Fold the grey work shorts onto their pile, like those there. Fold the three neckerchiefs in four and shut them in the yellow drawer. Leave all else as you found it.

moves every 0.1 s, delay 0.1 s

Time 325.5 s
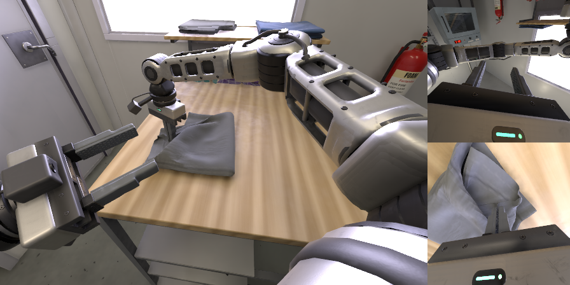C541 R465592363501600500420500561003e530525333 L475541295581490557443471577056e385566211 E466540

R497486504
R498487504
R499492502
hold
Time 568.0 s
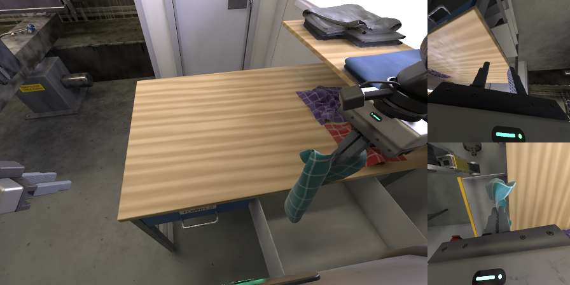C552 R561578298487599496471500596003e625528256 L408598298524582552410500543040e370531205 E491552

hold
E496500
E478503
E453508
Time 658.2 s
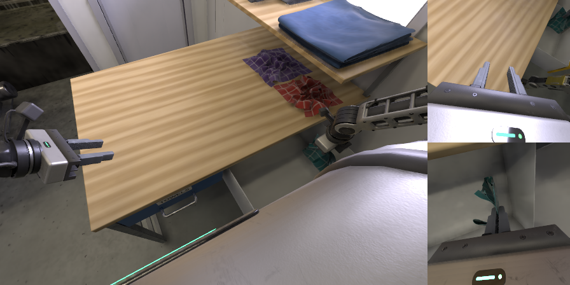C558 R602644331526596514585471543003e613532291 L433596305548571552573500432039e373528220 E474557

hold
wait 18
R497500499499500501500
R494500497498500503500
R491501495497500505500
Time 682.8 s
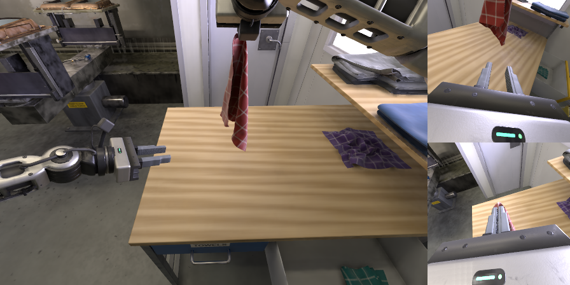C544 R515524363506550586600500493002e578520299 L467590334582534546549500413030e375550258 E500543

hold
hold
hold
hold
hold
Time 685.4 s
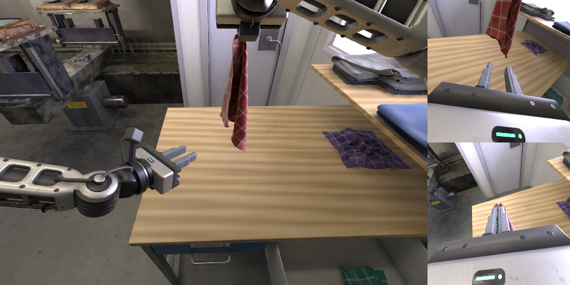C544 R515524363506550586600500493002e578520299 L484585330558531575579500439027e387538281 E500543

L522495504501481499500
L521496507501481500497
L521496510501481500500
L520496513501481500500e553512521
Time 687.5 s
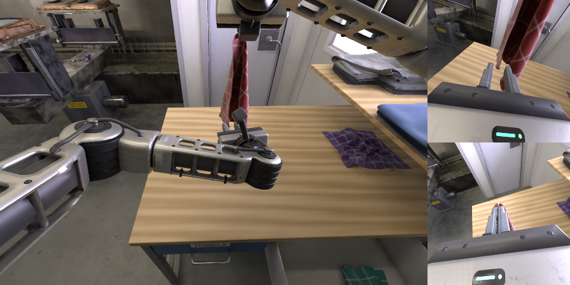C543 R515524363506550586600500493002e578520299 L511582355481526595598500519024e450553302 E500543

L495507524
L496506521
L498503512
hold
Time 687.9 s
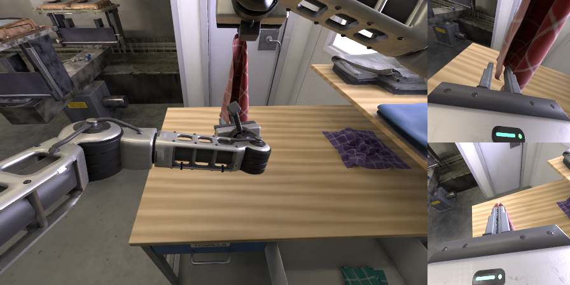C544 R515524363506550586600500493002e578520299 L509584365481527595598500519024e449554302 E500543

L500500500
hold
hold
hold
L500500499500500500492
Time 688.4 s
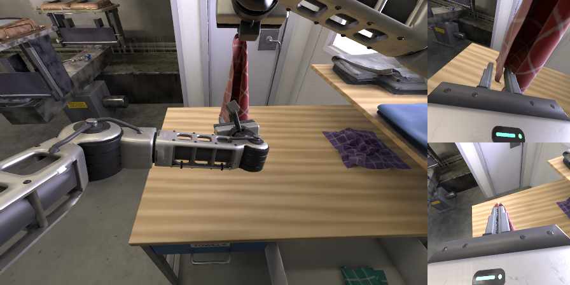C544 R515524363506550586600500493002e578520299 L509585366482526595598500519024e449554302 E500543

hold
L500500500
hold
L500500500500500500493
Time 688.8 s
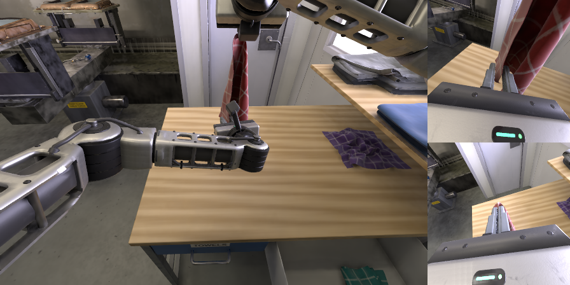C544 R515524363506550586600500493002e578520299 L508585366482527595598500519016e449554302 E500543

hold
L500500500500500500491
hold
hold
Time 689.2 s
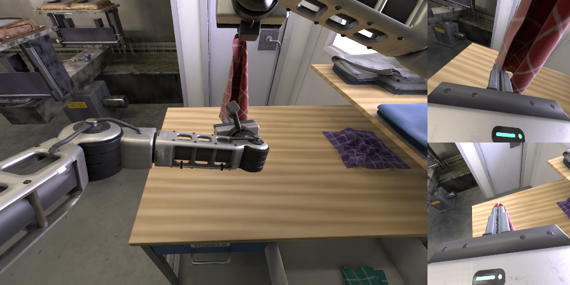C544 R515524363506550586600500493002e578520299 L509585366482527595598500519002e449554302 E500543

hold
hold
hold
hold
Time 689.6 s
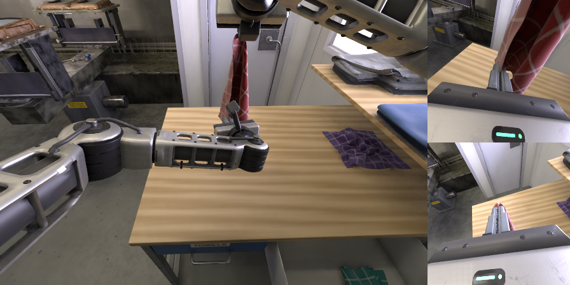C544 R515524363506550586600500493002e578520299 L508585366482527595598500519002e449554302 E500543

hold
hold
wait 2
L499499499500502500500
R500500500499499500500 L496498497500504500500
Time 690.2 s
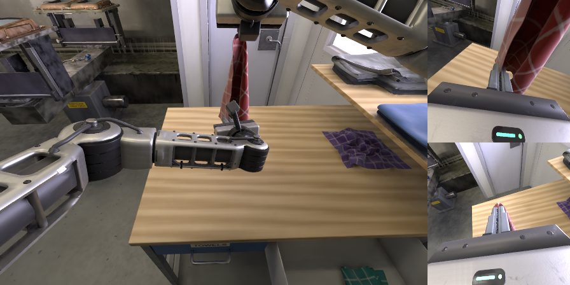C544 R515524363506550586600500493002e578520299 L509585366482527595598500519002e449554302 E500543

R500501499499498500500 L493496495500507500500
R501501499499498500500 L491496493500510500500
R501501498499498500500 L489495493500512500500
R500501497499497500500 L487494492500513500500
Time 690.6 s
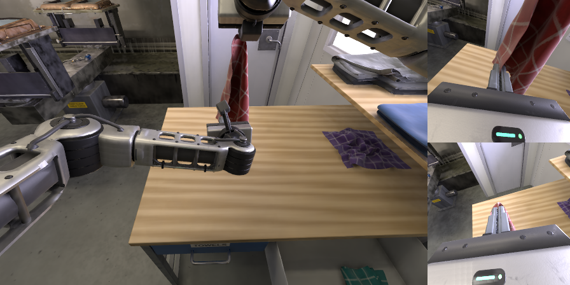C544 R516524363504551586600500495002e579521299 L505583363493527596600500507002e441552303 E500543

R500502497498497500500 L487494491500513500500
R501503497498497500500 L488495491501514500500
R501503497499497500500 L488494491501514500500
R500503496499497500500 L487494491500514500500e465485492
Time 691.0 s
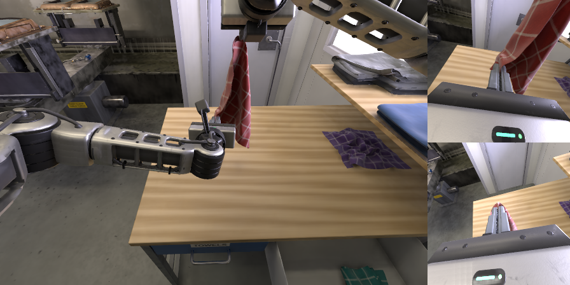C544 R516525361500553585600500500002e581521298 L500581360513526596599500487002e425548302 E500543

R499503495498497500500 L487494491500514500500
R500503495 L487495492500514500500
R500503495499498499500 L488495492500514500500
R500503495499497500500 L488495492500514500500
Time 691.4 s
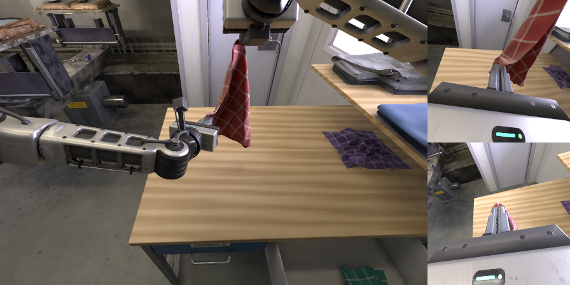C544 R516527359497555584600500503002e583522298 L494578356532526591594500467002e410543297 E500543

R500503495498497500500 L488494492500514500500
R500503495498497500500 L488494492500514500500
R499504495499497500500 L487495493500514500500
R499504494499497500500e506498497 L487495493500514500500
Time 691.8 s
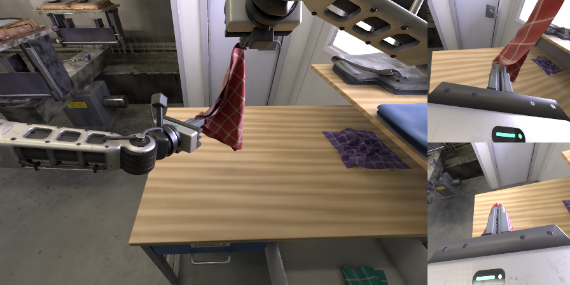C544 R516528357494557582600500508002e584523297 L489576353550526583586500448002e397539290 E500543

R500504494498496500500e506499497 L488495493499514501500
R500504493497496499500 L488495493499514501500
R499505493497495499500 L487496494499514501500
R498505493497494499500 L487496494499514502500
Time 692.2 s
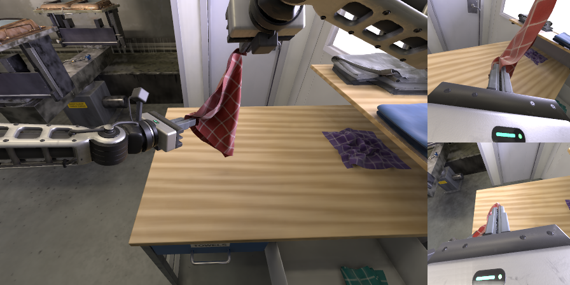C543 R515530354490559580599499513002e587523296 L484574350565527571573500432002e387536281 E500543

R498506492497494499500 L487495494499513502500
R498506490496494499500 L488496494499513502500
R498506490496494499500 L487496494498514502500
R498507490497494500500 L487496495498514502500
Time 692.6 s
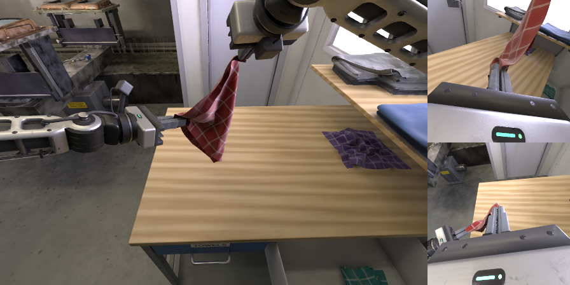C544 R514532351483563576597499522002e589525295 L478572347577530556559501419002e382533275 E500543

R498508490497494500500 L487496495499514502500
R497508489496494499500 L487497494499514502500
R497507488496495499500 L486497493499514502500
R497507488497495499500 L486496493499514502500
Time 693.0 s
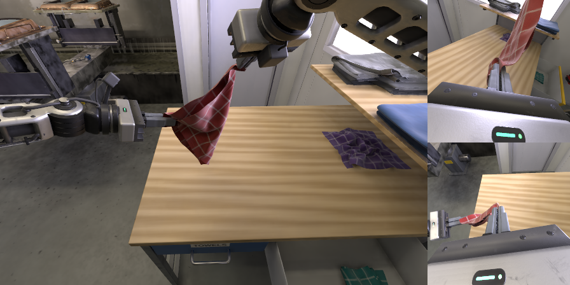C544 R513536346478567571595500531002e591526294 L472571345586534539541501409002e380532271 E500543

R498508488497494499500 L487495492498514502500
R498508488497494499500 L487495492498513503500
R497508487496493498500 L486496492498511506500
R496508487495492497500 L485496491498508509500
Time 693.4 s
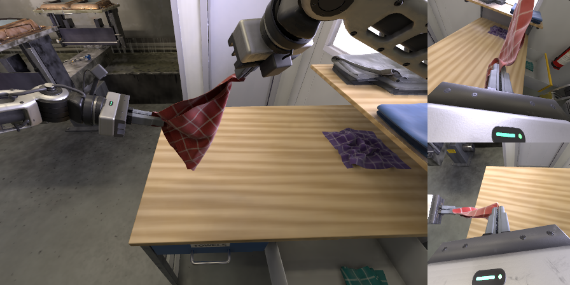C544 R512539341473571565592500538002e592528293 L466569342590538521522500403002e379531271 E500543

R495509486495491497500 L485496489499506511500
R495510485495491497500 L484495487499505513500
R494510484495491497500 L483494486498504514500e497481491
R494510484495491497500 L482494484498504513500
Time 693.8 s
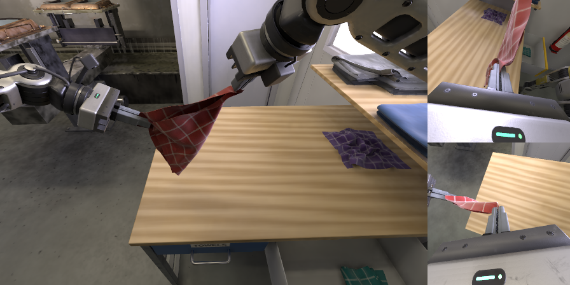C544 R510543335468576556587499550002e593529293 L459566337584553512514501401002e378526269 E500543

R493511484495491496500e498499501 L483495482498504513500
R493511483495490496500 L483495481498504513500
R493510483495490497500 L484495481499504514500
R493511483495491497500 L486497481499504514500
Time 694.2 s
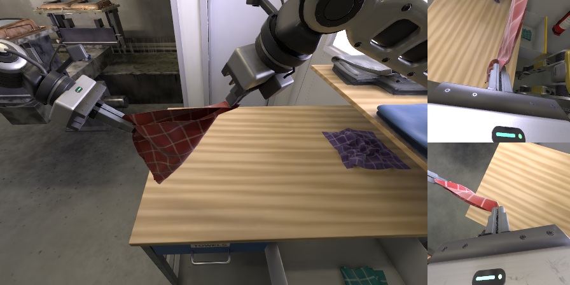C543 R507548328465582546579499562002e593530293 L452564329572569507508501400002e377520264 E500543

R493510483495491496500 L487498481498504513500
R493510482495491496500 L488499481498504513500
R494509483495492497500 L489500481498503513500
R495509483495492497500 L490501482497502513500
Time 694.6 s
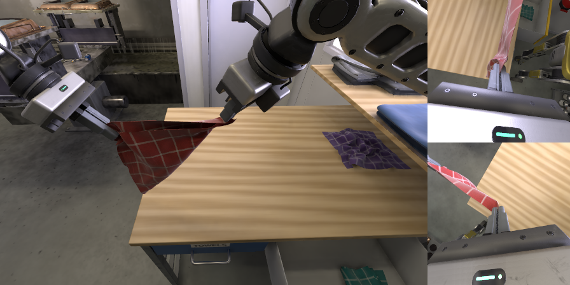C544 R504552320464587535570500572002e591531294 L446564321558582502503500400002e375517260 E500543

R495509483495493497500 L491501482497501514500
R494509483495493497500 L491502482497501514500
R495508482495493497500 L491501481497501514500
R495508483495493497500 L491501480497501513500e502491497
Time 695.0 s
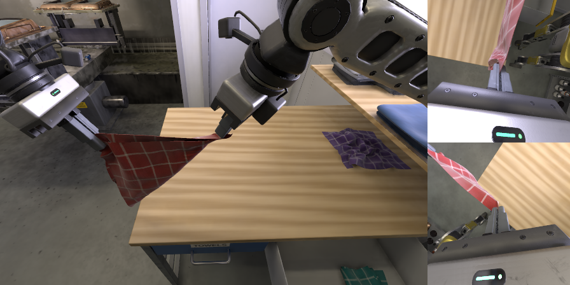C544 R502556312465591523561503579002e588532296 L442564312538593497501496400002e375514258 E500543

R495508483495493497500 L492501480497501513500e503488497
R495508482495493497500 L492501480497501514500e502492499
R495507482496494497500 L493501480497501514500e502496502
R495508482496494497500 L494500480497501513500e502498503
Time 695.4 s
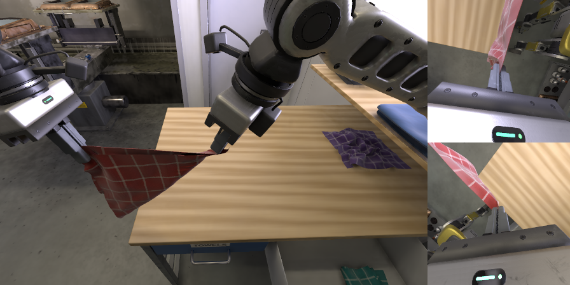C544 R500558305467593515554506584002e586533297 L438564305521598494501493400002e376510257 E500543

R496507484496494498500 L495500482497501512500
R497506486496494498500 L496500484498501511500
R497504489497496498500 L498500488498501508500
R498503492498497499500 L498500491499500505500
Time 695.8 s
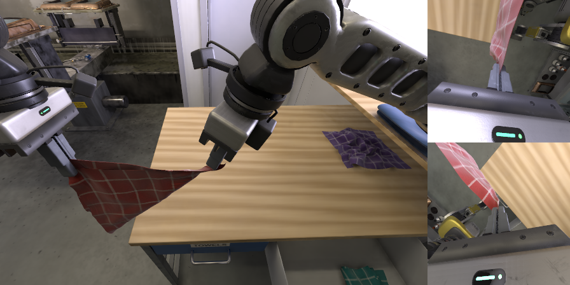C544 R498561299469595507547509588002e583533298 L436564297504599490501490400002e377508259 E500543

L499500496499500503500
hold
R500500500 L500500500
hold
